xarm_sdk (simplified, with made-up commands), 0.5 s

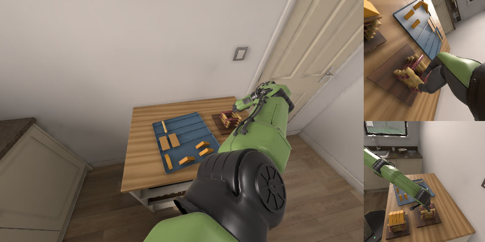R 179 -767 115, 22 -38 -90, 65 74 -15, 12, tips 15 28 124, 15 66 126, 6 44 74, -10 40 66. Base. Head -52 46. Camera 99 -64 652, 43 -55 -72, -79 -61 0
arm.set_servo_cartesian([178.9, -767.3, 114.6, -170.5, 24.2, 142.7])
arm.set_gripper_position(108)
arm.move_thumb(14.8, 27.7, 124.4)
arm.move_index(15.2, 66.1, 125.9)
arm.move_middle(6.1, 43.7, 73.9)
arm.move_ring(-10.1, 40.5, 65.6)
base.move(0.0, 0.0, 0.0)
head.move(-52.1, 46.1)

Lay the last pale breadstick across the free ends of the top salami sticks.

arm.set_servo_cartesian([254.3, -696.3, 153.5, -183.5, 11.7, 142.1])
arm.set_gripper_position(113)
arm.move_thumb(14.9, 27.9, 124.5)
arm.move_index(14.3, 66.7, 125.8)
arm.move_middle(6.5, 43.9, 73.5)
arm.move_ring(-10.0, 40.5, 65.8)
